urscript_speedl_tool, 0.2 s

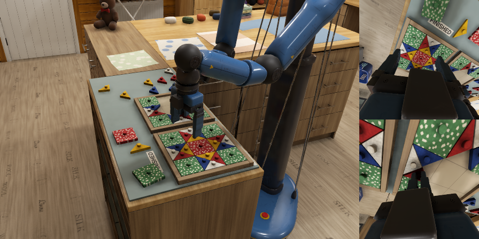R 31 684 1133, 0 100 0, -81 0 58, 12. L 29 558 842, 0 100 0, -63 0 78, 94. Base. Camera 1610, 1 54 84, 100 -2 0

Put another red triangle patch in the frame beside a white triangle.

speedl(in_tool([0.004, -0.005, 0.017, 0.00, 0.00, 0.00]), a=5) # right
rq_move(255) # right
speedl(in_tool([0.000, 0.000, 0.000, 0.00, 0.00, 0.00]), a=5) # left
rq_move(0) # left
set_base([0.000, 0.000, 0.00])
